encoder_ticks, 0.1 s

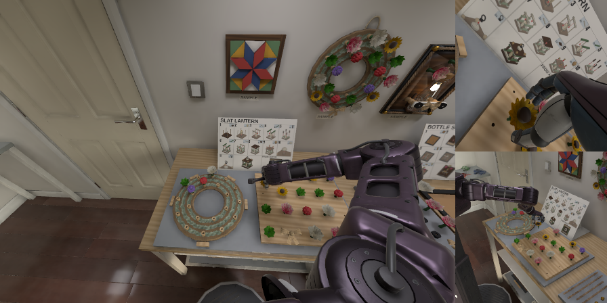R joints 77 74 -116 116 25 -65 97, 413 -369 133, -7 -12 -99, 87 -50 0, 47, tips 13 9 105, 20 69 106, 5 69 105, -8 35 49, -18 34 45. Torso joints 785. Base. Head -26 44. Camera 124 -39 710, 65 -31 -70, -44 -90 0
2923,2893,733,3363,2333,1312,3152,47,13,9,105,20,69,106,5,69,105,-8,35,49,-18,34,45,785,0,0,2048,1753,2549

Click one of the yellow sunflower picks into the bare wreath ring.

2973,2876,761,3364,2406,1274,3099,32,13,16,104,20,66,105,5,65,105,-8,35,50,-18,34,45,785,0,0,2048,1754,2549
